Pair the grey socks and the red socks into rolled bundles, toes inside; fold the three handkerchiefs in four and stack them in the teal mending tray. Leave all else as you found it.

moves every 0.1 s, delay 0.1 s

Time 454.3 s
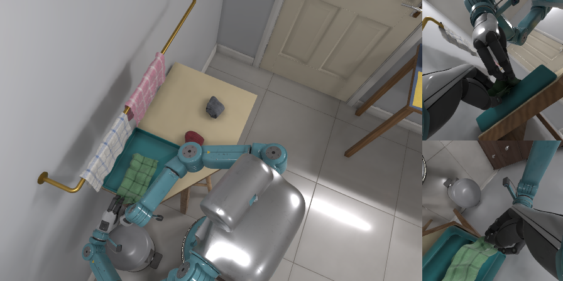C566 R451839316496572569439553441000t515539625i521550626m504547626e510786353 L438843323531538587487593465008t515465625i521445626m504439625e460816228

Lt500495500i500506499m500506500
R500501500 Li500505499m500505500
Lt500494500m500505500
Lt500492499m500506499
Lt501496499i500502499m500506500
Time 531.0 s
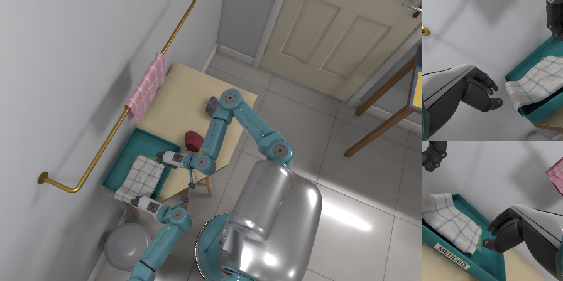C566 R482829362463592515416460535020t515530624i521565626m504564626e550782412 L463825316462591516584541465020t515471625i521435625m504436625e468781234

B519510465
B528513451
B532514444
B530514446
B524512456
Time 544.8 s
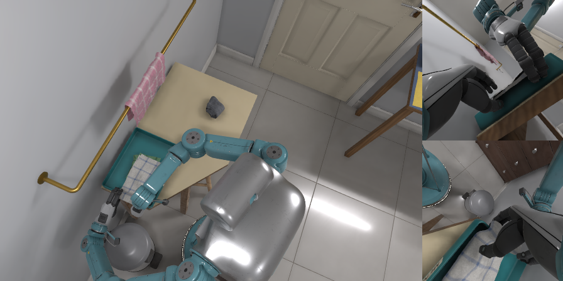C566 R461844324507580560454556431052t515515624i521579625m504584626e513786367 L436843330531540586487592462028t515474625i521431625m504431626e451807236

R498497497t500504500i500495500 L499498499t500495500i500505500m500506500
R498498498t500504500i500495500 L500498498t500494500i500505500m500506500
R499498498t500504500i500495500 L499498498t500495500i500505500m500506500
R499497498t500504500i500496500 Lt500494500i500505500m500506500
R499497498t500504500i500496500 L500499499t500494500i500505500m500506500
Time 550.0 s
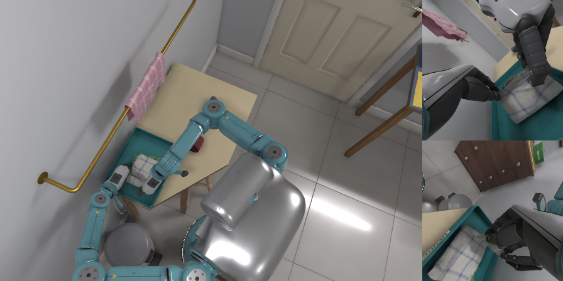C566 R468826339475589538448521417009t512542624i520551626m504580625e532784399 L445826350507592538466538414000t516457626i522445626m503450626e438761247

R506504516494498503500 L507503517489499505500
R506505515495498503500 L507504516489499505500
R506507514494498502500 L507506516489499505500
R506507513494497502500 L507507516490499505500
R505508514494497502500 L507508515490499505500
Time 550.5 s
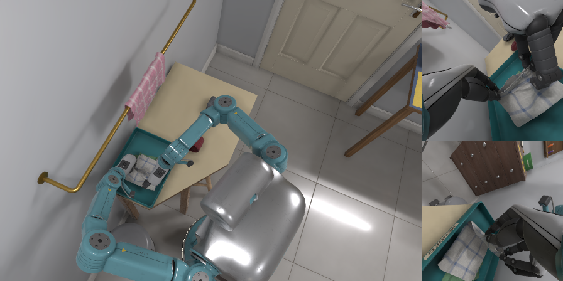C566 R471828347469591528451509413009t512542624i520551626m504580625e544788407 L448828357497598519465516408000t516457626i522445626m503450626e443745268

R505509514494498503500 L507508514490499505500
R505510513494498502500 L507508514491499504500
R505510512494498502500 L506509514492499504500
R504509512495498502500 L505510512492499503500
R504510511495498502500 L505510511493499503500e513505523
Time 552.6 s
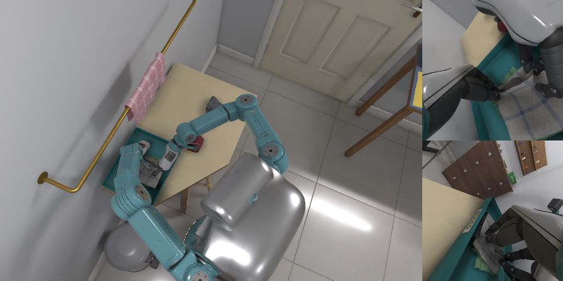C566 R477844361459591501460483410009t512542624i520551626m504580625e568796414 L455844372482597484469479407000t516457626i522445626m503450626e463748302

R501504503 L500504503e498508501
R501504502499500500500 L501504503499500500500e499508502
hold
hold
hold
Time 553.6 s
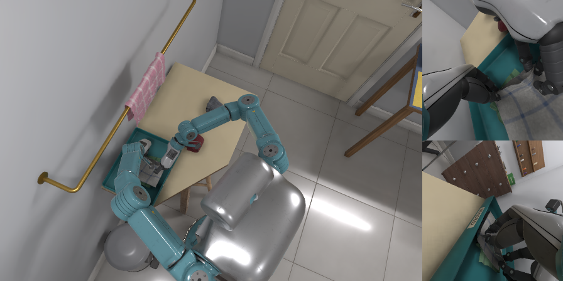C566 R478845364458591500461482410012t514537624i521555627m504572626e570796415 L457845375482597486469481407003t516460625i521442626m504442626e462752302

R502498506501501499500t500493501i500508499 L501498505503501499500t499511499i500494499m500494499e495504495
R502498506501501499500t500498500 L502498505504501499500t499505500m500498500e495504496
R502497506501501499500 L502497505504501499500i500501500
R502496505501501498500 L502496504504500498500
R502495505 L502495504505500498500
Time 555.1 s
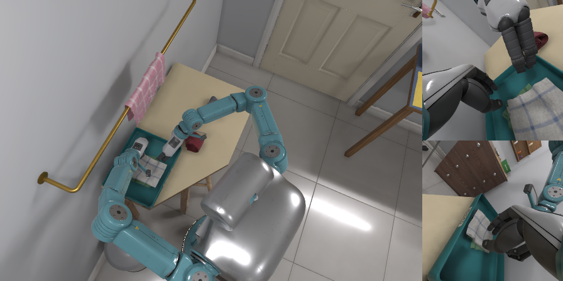C566 R483828372469595506443486419024t515527624i521566626m504567625e575786419 L458830374495599515474513404024t515473624i521434625m504433626e451747286

R502487503499505498500 L498489492
R501495501 L499496497501499499500
hold
hold
hold
B499496503
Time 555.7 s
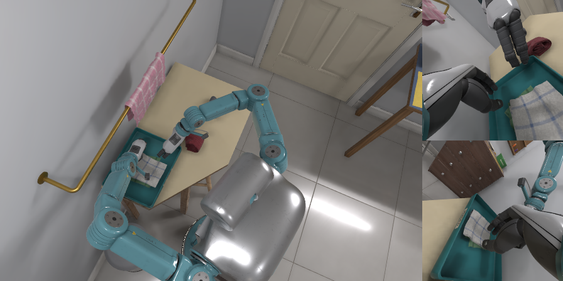C566 R484824373472596506438487423024t515527624i521566626m504567625e576783419 L457826372497598519477518404024t515473624i521434625m504433626e449743281

B496487509
B492473518
B488460527
B485450533
B484444537
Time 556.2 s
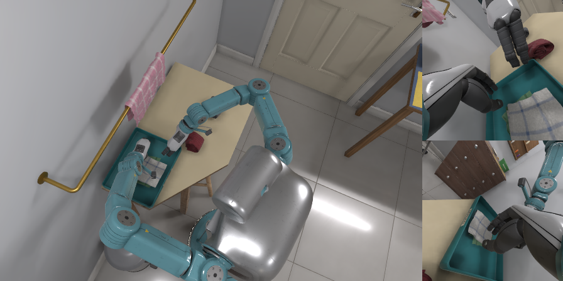C566 R490824376471596505443487419024t515527624i521566626m504567625e577783427 L462826373496598519483518403024t515473624i521434625m504433626e458743282

B485443538
B486447535
B487455530
B490465524
B494478515
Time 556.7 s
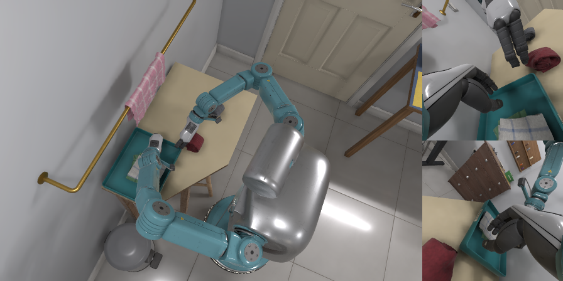C566 R501824385471596501454487412024t515527624i521566626m504567625e581783447 L474826379494598518496517402024t515473624i521434625m504433626e482743287

hold
hold
hold
L500500500
hold
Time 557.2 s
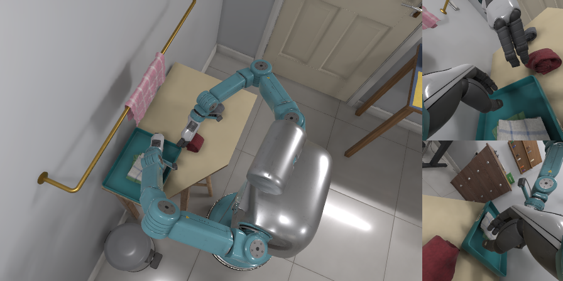C566 R502824386471596500456487411024t515527624i521566626m504567625e582784451 L475826379493598518498518402024t515473624i521434625m504433626e487743289

hold
hold
R500489509499504501500t500497500i500503500m500503500 L500489496506498501500t500503500i500497500m500497500
R501478518498508501500t500491500i500509500m500509500 L501479493512496502500t500509500i500491500m500491500
R501473522497511502500t500489500i500510500m500510500 L501473490515494502500t500510500i500489500m500490500
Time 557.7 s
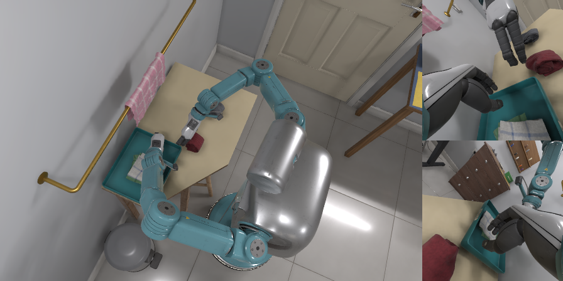C566 R502821389470595501452486413027t515526624i521568626m504568625e583783451 L475823379492597523499523403027t515474625i521432625m504432626e487742287

R501473521496512502500 L501474490515493502500e502487477
R500473521496513502500 L500475491514492503500e503487479
R500473521496514502500 L501475492512491503500i500499500e503489480
R500472521496515502500 L502473493511491504500e503491482
R500472520496516502500 L502472493511490504500e504491484
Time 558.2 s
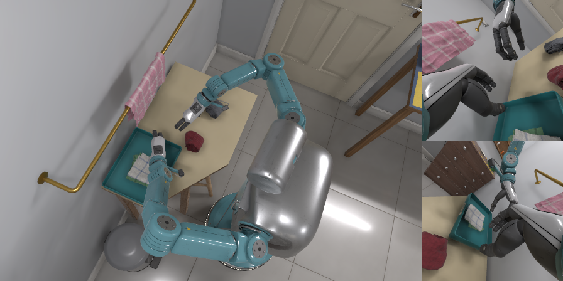C566 R502806400467594501434478428046t515516624i522577626m504577625e592777455 L475809375483588545511547412045t515483624i521423625m504423626e488735276

R498469518496517503500 L502471494510490504500e505490487
R497468517496517503500 L502469495509489505500e505490488
R496466516495517503500 L502467497507489505500e505491490
R496466515495517502500 L502467498505489505500e505491492
R495465514495517503500 L503466499504489506500e506490495
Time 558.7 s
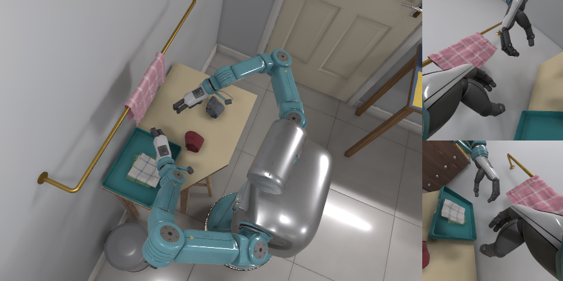C566 R501789409463593504417469453046t515516624i522577626m504577625e597771456 L476792372467578553522561424045t515483624i521423625m504423626e490730269

R495465514496517503500 L503465499503489507500e507488499
R495465513496518503500 L503465500501490507500
R495463511495518503500 L503464500500490507500
R497463509495517503500 L503464501500490507500e516479507
R497463508496517502500 L502462502500490506500e516481505
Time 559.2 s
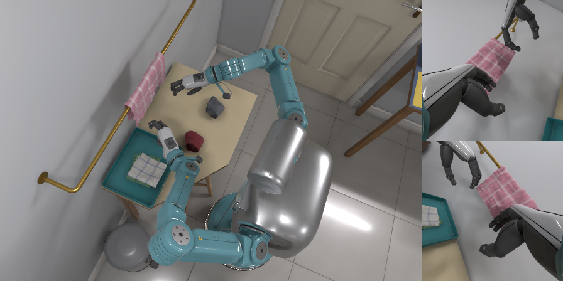C566 R499771416461591508409462484046t515516624i521577626m504577625e594766456 L476773372448571548528567431045t515483624i521423625m504423626e495721269

R497463506496517502500 L502461502499490505500e517480506
R498462504496516503500 L502460502499490504500e515483505
R499462503496515503500 L502461503499490503500e513486505
R498463504496514502500 L500462504499490502500e511490506
R496464504497513502500 L499462504499490500500e510491507
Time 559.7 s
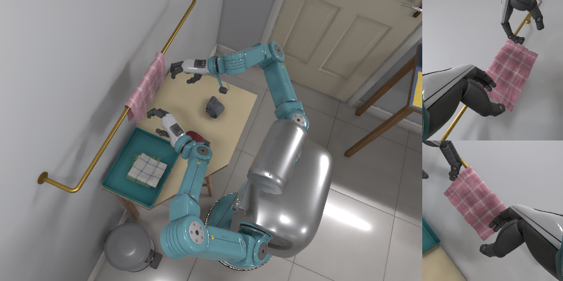C566 R498751419459591513410458514046t515516624i521577626m504577625e585757453 L477753372435567536535569436045t515483624i521423625m504423626e503712271

R495466504497513502500 L498463504500490498500e507494509
R493468504497512502500 L496466505500489496500e507494511
R492471504498510502500 L493470506501490494500e509493513
R490475505499506501500 L490471507502490493500e509494514
R489477505 L489472507502490492500e503499515
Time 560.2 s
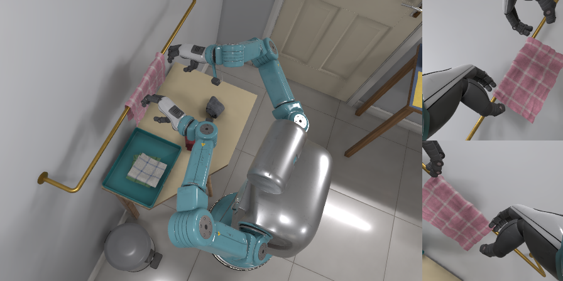C566 R494734421460590517417456534046t515516624i521577626m504577625e576746448 L474735375434572523551565444045t515483624i521423625m504423626e508708276

R487481506500500499500 L489477507502491490500e497505516
R487484506500500499500 L487482507503492489500
R487490505 L486489506503493489500
R487494505500500500500 L487493506502494489500
R487499505 L486498506502495489500
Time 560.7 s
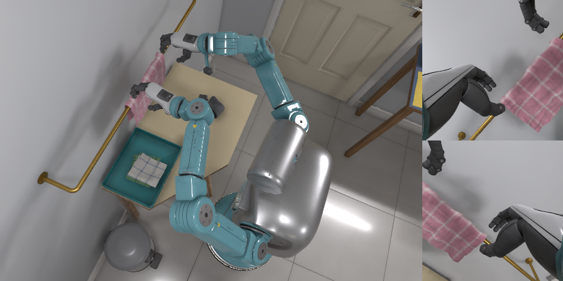C566 R488726424461591516416458535046t515516624i521577626m504577625e570740443 L469726378446583517571555456045t515483624i521423625m504423626e509709285

R486502505499500499500 L486500507502495489500
R486504505 L485503506503495489500
R488505505 L486503505503495490500
R492503503 L491503503502497494500
hold
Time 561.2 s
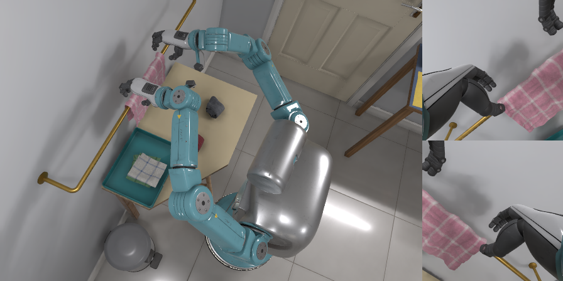C566 R481727427462591515416459535046t515516624i521577626m504577625e567741441 L462727381462591516584541464045t515483624i521423625m504423626e507713293

L500500500500500500500
R501500500
hold
R499502500500500499500 L499502501
R498505500 L498504501500500499500
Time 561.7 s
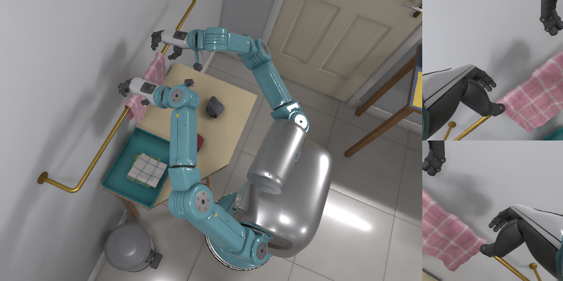C566 R481727427462591515416459535046t515516624i521577626m504577625e566741441 L462727381463591516584541464045t515483624i521423625m504423626e507714294

R497508501500500499500 L497508501
R496510502499500498500 L495510501499500498500
R495511502499500498500 L494511501499500498500
R494512501499500498500 L495512501499500498500
R494512501499500498500 L495512501499500498500
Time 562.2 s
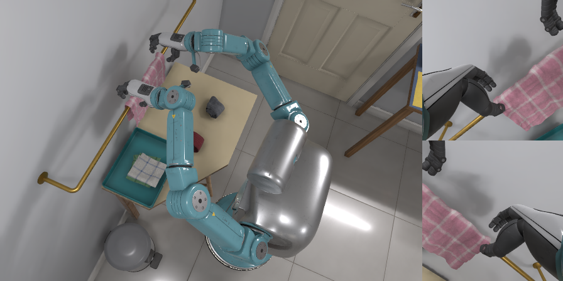C566 R479732428465593514415462536046t515516624i521577626m504577625e565743441 L460732382465593515585538464045t515483624i521423625m504423626e506715295

R494512501499500498500e499501500 L494511501499500498500
R495511502499500498500 L495510501499500498500
R497508502 L496509501
R497506501500500499500 L497507501500500499500
hold
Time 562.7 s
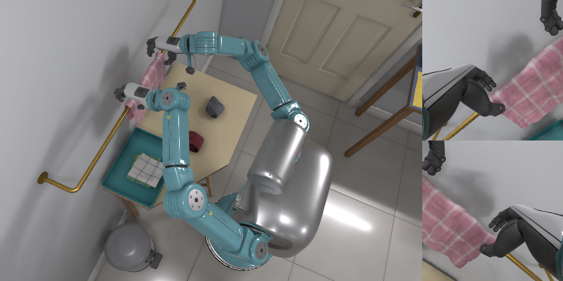C566 R477737429468594513413465536046t515516624i521577626m504577625e565744442 L458737382468594513586535463045t515483624i521423625m504423626e504718296

hold
hold
R501500500
hold
Rt500504500i500496500m500497500 Lt501497500i500502500m500504500
Rt500509500i500491500m500491500 Lt501491500i500508500m500509500
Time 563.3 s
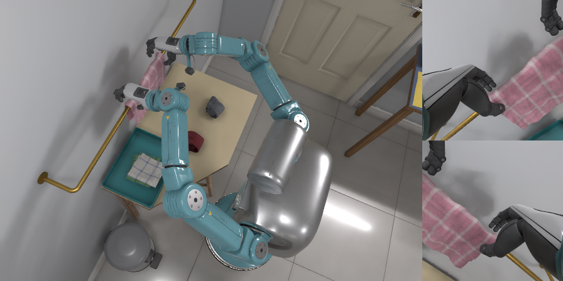C566 R477738429468594513413466536046t515516624i521577626m504577625e565745442 L457738382468594513587534464045t515483624i521423625m504423626e503718296

Rt500510500i500491500m500491500 Lt500488500i500512500m500512500
Rt500505499i500497499m500499499 Lt500493500i500511500m500506499
Rt500499500i500497500m500498500 Lt500496500i500505500m500505499
Rt500503500i500496500m500495500
Rt500502500m500496500 Lt500495498i500502499m500503499
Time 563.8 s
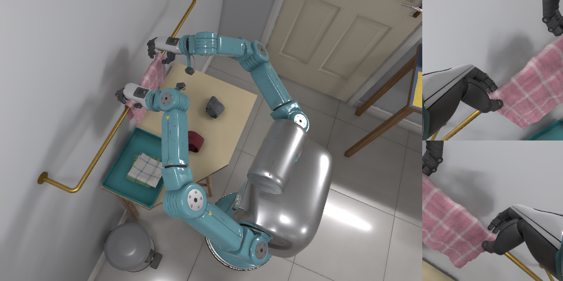C566 R477738429468594513413466536030t515525624i521569625m504570625e565745442 L457738382468594513587534464024t515473625i521435625m504434625e503718296

Rt500504500m500496500 Lt500499500i500501500m500499500
Rt500499500m500499500 Lt500496499i500503499m500501500
Rt500503499i499497499m500498499 Lt500494499i500504499m500501500
Rt500501500i499500500m500499500 Lt500501500i500499500m500499500
Ri500499500 Lt500498500i500501500m500501500
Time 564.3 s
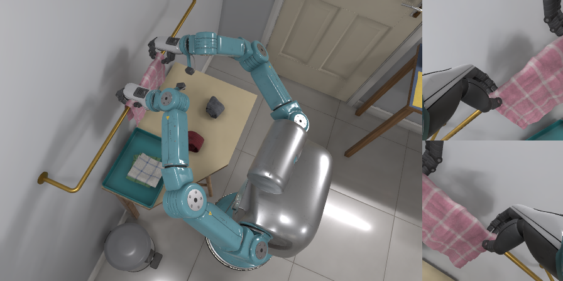C566 R477738429468594513413466536022t515527624i521563625m504564625e565745442 L457738382468594513587534464015t515468623i521438624m504436625e503718296

Rt500504500i500497500m500499500 Lt500504501i500497501m500499501
Rt501508498i500494498m500497499 Lt500502501i500499501
Rt500499500i500501500m500499500
Rt500498501m500501501
Rt499497501
Rm500501500
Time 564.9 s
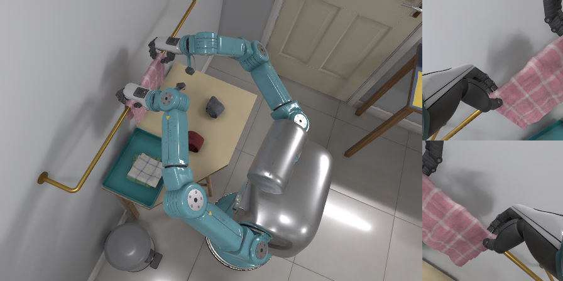C566 R477738429468594513413466536018t515530624i521562625m504563625e565745442 L457737382468594513587534464020t515471625i521436626m504435626e503718296

hold
hold
hold
hold
Rt500501500
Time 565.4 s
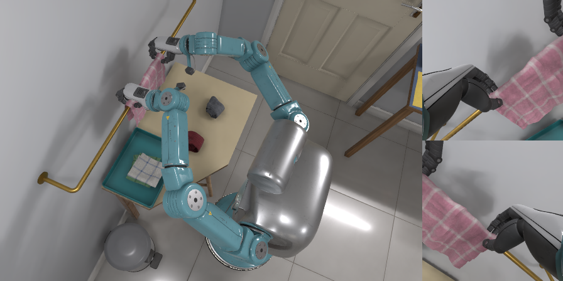C566 R477738429468594513413466536020t515529624i521564625m504564625e565745442 L457738382468594513587534464020t515471625i521436626m504435626e503718296

hold
hold
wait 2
Ri500499500m500499500 Lt500498500i500502500m500502500
Rt500504500i500495500m500495500 Lt500494500i500506500m500506500
hold
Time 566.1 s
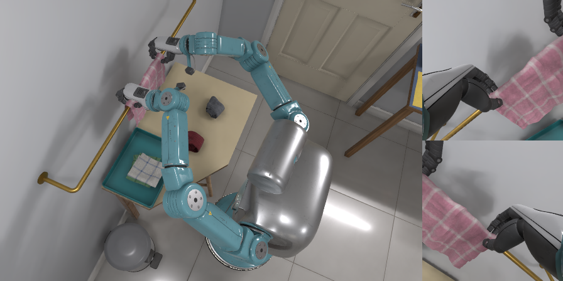C566 R477738429468594513413466536019t515530624i521564625m504564625e565745442 L457738382468594513587534464019t515470625i521436626m504436626e503718296

Rt500504500i500495500m500495500 Lt500495500i500506500m500506500
R499500500t500505500i500495500m500495500 Lt500494500i500506500m500506500
Rt500505500i500495500m500495500 Lt500493499i500507499m500507499
Rt500502500i500494500m500494500 Lt500497499i500509499m500508499
Rt500502499i500492499m500493499 Lt500493498i500506498m500505498
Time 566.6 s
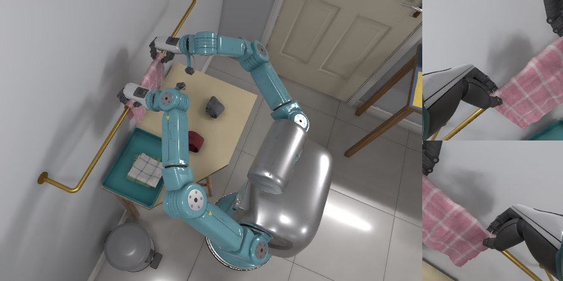C566 R477737429468594513413466536012t515531625i521559626m504558626e565744442 L457737382468594514587535464011t515468626i521441627m504441627e503718296

Ri500491499m500497499 Lt501488497i499509497m501506497
Rt500508498i500494498m500496498 Lt501483496i499511496m501507497
Rt501512497i499493497m500495497 Lt501482495m501507496
Rt501516496i499490496m501494497 Li499512496
Rt501516496
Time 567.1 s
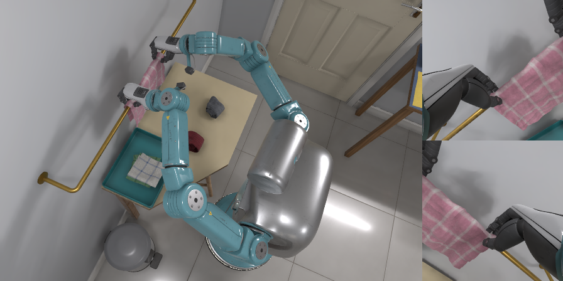C566 R477737429468594513414465536011t515531625i522556627m504557626e565744441 L457737382468594514586535464010t515467626i522442627m504442627e503718296

hold
R500502500 Lt501487497i499510497m500506498
R500501500 L500501500
R501500500 L500500500
R501499499t501511497i499492497m500495498 L501499500
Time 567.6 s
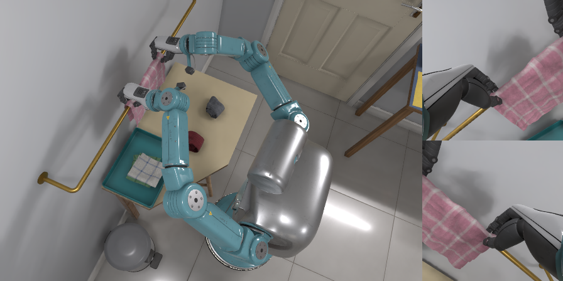C566 R477737429468594513413465536010t515532625i522556627m505557626e565744441 L457737382468594514586535464010t515467626i521442627m504442627e503718296

R501498499
R501498499 L501498500t501487496m500506497
R501499500i499494498 L501498500i499510497
R500500501 L501499500m500505498
R500499500t500506498i499495498m500497499 L500499500t501492498m500504499
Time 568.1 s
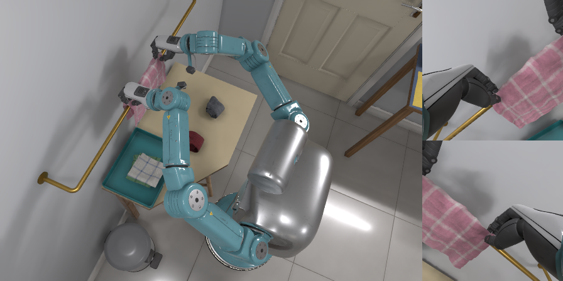C566 R477736428468594513413465536000t515538624i522553625m505554625e565744441 L458735382468594514587534464000t515461624i521447626m504445625e504718296

R501498500t501507498i499494498 Lt501491497i500507497
R501498500t501508498 L501498500t502490497m500504498
R501498500i499494497m500497498 L501497500t502489496i500508497m500505498
R501498499t501509497i499493497 L501497500e504496500
R501497499 L501497499
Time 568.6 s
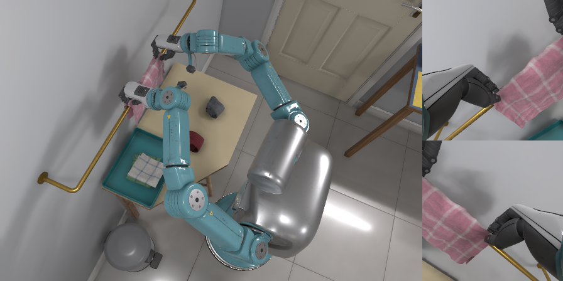C566 R478735428468594513413466536000t515539624i521552625m504553625e565743441 L458735382468594513587534463000t515460624i522447626m504446625e504717296

R501497500m500497499 L501497499
R501496500 L501497499
R501496499 L501496500
R501495499 L502495499
R502494499 L502494499
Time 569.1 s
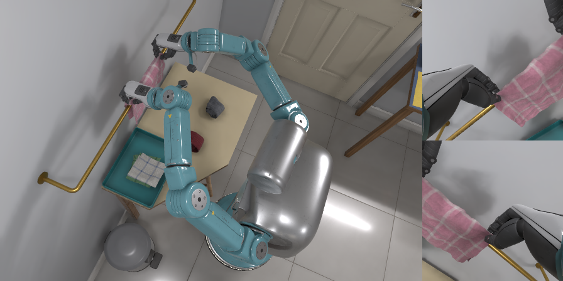C566 R478733428468594513413466536000t515539624i521552625m504552625e564742441 L459733382468594513587534464000t515461624i522447626m503447625e506716296

R502495499 L501495499
hold
hold
hold
hold
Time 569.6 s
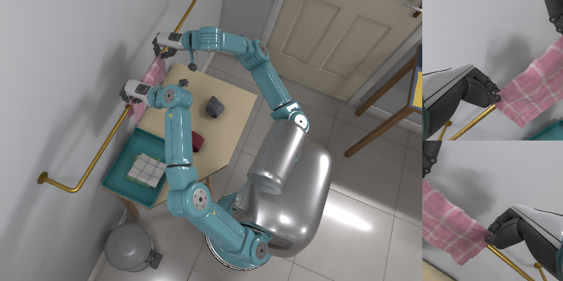C566 R479731428468594513413466536000t515539624i521552625m504552625e564741440 L459731381468594513587534464000t515461624i522447626m503447625e506716296

hold
hold
hold
hold
hold
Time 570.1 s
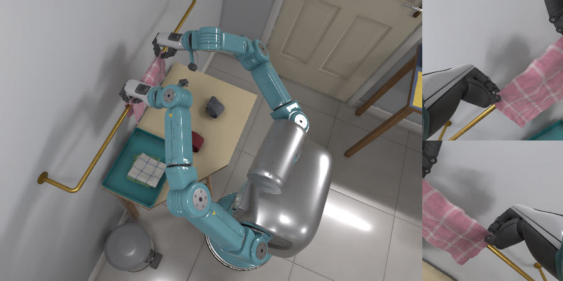C566 R479731428468594513413466536000t515539624i521552625m504552625e564741440 L459731381468594513587534464000t515461624i522447626m503447625e506716296

hold
hold
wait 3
R502495500 L503494499
R505489499500500501500 L505489498500500501500
R507485497 L507486497
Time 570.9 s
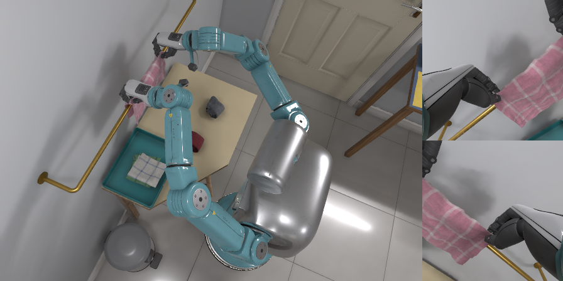C566 R479731428468594513413466536000t515539624i521552625m504552625e564741440 L460731381468594513587534464000t515461624i522447626m503447625e506715296

R507484497501500502500 L507485497501500501500
R507484497 L508484497501500502500
R509484496501500501500 L509484496
R511483495500500502500 L511484495500500502500
R512484494500500502500 L512483494501500502500
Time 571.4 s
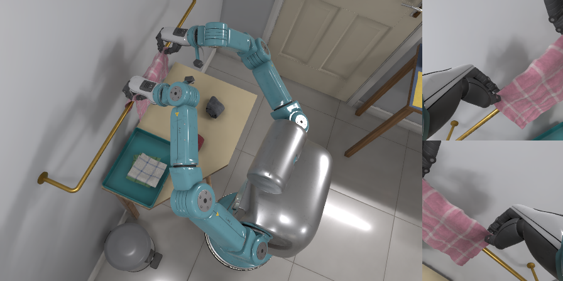C566 R483722426466593514414463536000t515539624i521552625m504552625e565737439 L463723380466593514586537464000t515461624i522447626m503447625e509712295

R515483493501500502500 L514483493501500502500
R516484492501500502500 L516483492501500502500
R518485490501500502500 L518485490501500502500e510489489
R520486489501500502500e509490500 L519487489501500502500
R520489487501500502500 L520490487500500502500
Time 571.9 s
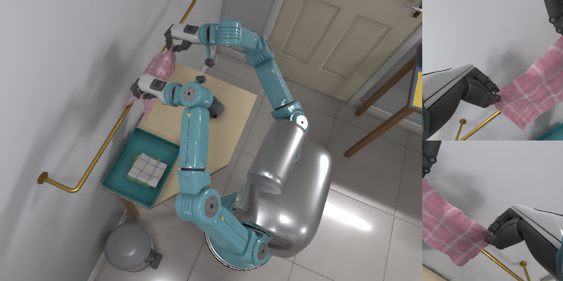C566 R490714422462591516416459535000t515539624i521552625m504552625e568733438 L471714376462591516584541465000t515461624i522447626m503447625e513708291

R520493486501500502500 L520493485500500502500
R517500485 L518499484e499497483
R515505484500500501500 L515505484501499501500e493502483
R512512483500500501500e507500504 L512512483
R509517482e510499505 L509517482500500501500
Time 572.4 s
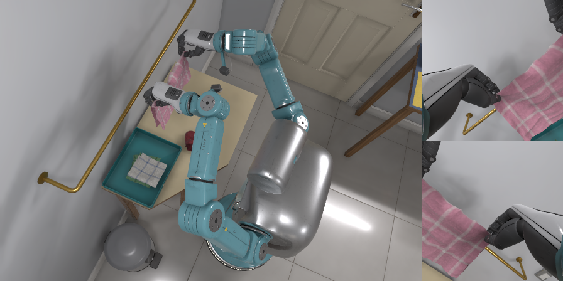C566 R500712414459590517417456535000t515539624i521552625m504552625e571731439 L480712368459590517583544465000t515461624i522447626m503447625e513705282

R506522482e505502504 L506522482
R503525482500500500500e500506504 L503525482500500500500
R500528483500500500500 L500528483
R498529484 L498529484
R497529485 L497529485
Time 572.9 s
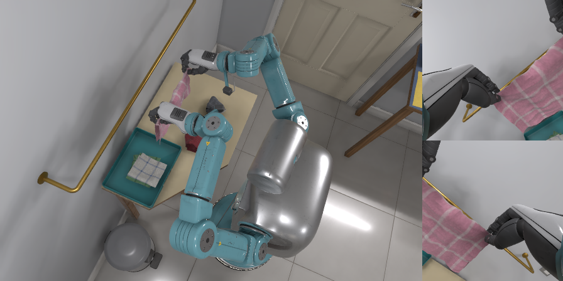C566 R502723405458589518418455535000t515539624i521552625m504552625e573732441 L483723358458589518582546466000t515461624i522447626m503447625e509707271

R495528485 L495528486
R494527486 L494528487
R493527488 L492527488
R492527489 L491527489e493510487
R490527489 L491526489
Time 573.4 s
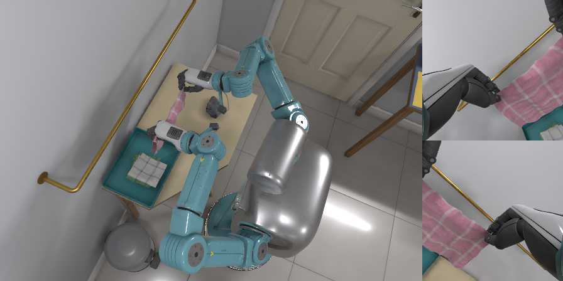C566 R500738398458589518418455535000t515539624i521552625m504552625e568738441 L480738351458589518582545466000t515461624i522447626m503447625e503713263

R489526489e491508498 L490526489
R489526490 L489526489
R489526490 L488526490
R488526490 L488526490
R487526489 L488525490
